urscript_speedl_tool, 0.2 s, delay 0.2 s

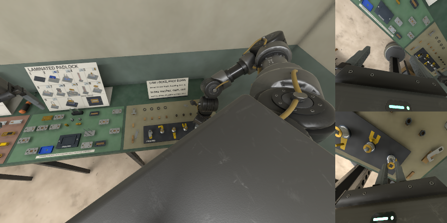R 189 672 335, 0 100 0, 63 0 78, 20. L -477 338 203, 0 100 0, 81 0 58, 110. Head -36 58. Camera 745, 0 85 53, 100 0 0

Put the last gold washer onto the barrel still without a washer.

speedl(in_tool([0.001, 0.007, 0.026, 0.03, -0.03, -0.05]), a=5) # right
rq_move(227) # right
speedl(in_tool([0.000, 0.000, 0.000, 0.00, 0.00, 0.00]), a=5) # left
rq_move(0) # left
set_head([0.00, 0.00])
